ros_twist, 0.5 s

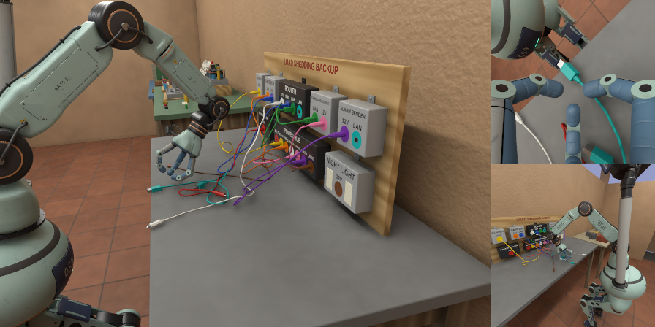R 302 180 41, -64 -17 -75, 72 20 -67, 27, tips 0 -21 132, 18 11 132, -19 11 133. Base. Camera 315 -786 424, 22 91 -35, 97 -25 -4

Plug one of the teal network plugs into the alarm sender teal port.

twist: {linear: {x: -0.034, y: -0.008, z: -0.022}, angular: {x: -0.02, y: -0.01, z: -0.04}}
gripper: {position: 0.027}
thumb: {thumb_x: 0.000, thumb_y: 0.000, thumb_z: 0.000}
index: {index_x: 0.000, index_y: 0.000, index_z: 0.000}
middle: {middle_x: 0.000, middle_y: 0.000, middle_z: 0.000}
cmd_vel: {linear: {x: 0.000, y: 0.000}, angular: {z: 0.000}}
